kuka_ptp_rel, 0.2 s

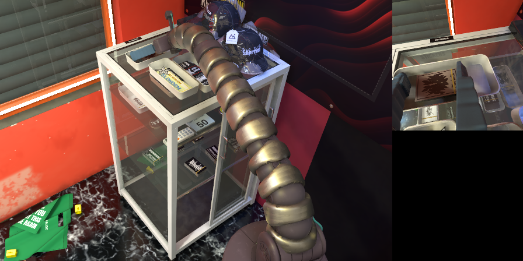R joints -71 24 -2 2 10 15 164, 253 925 553, 10 79 -61, 99 -7 8, 108. Torso joints 113. Camera -498 -210 1417, 47 54 -70, 78 -62 5

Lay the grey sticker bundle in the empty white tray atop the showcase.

PTP_REL {A1 0.05, A2 -0.06, A3 0.00, A4 0.02, A5 0.05, A6 0.04, A7 -0.04}
GRIP(112.9)
